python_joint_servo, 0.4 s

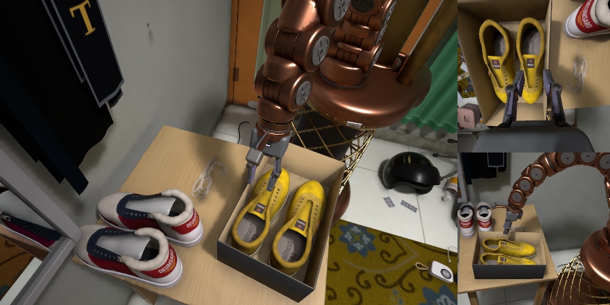R joints 3 10 0 26 11 11 -22, 584 4 188, 25 9 -96, 18 -98 -5, 36. Torso joints 516. Camera 903 124 677, -53 -35 -77, -58 81 3
arm.servo_j([0.046, 0.173, 0.004, 0.459, 0.187, 0.186, -0.377])
arm.gripper.move(0.036)
torso.move(0.516)

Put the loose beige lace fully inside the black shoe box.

arm.servo_j([0.208, 0.192, -0.005, 0.414, 0.096, 0.271, -0.432])
arm.gripper.move(0.053)
